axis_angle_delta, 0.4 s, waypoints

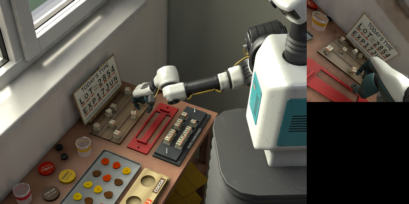R 356 -481 72, -4 -7 -100, 89 -45 0, 15, tips 15 26 124, 15 68 125, 7 43 74, -10 40 66, -21 39 59. Base. Camera 333 821 1275, -1 -74 -67, -100 2 -1

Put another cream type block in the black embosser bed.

position: 11.4 -5.4 -0.6; rotation: -0.74 0.26 0.62 3.7; gripper: 1.5; thumb: 0.0 0.0 0.0; index: 0.0 -0.1 0.0; middle: 0.0 0.0 -0.1; ring: 0.0 0.0 0.0; little: 0.0 0.0 0.0
base: 0.0 0.0 0.0
